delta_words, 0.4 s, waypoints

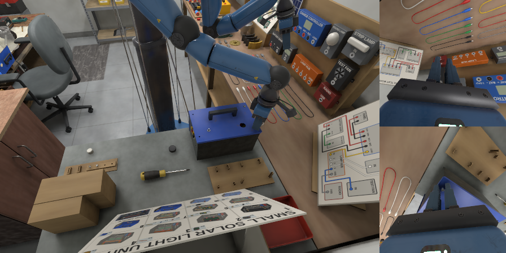R 264 568 485, 0 100 0, -56 0 -83, 15. L 435 410 825, 35 93 -13, 33 0 94, 16. Base. Camera 726, -1 76 64, 100 1 0

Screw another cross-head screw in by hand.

R right 0 tipaway 0 close 15 L up 1 tipaway 0 B500500500
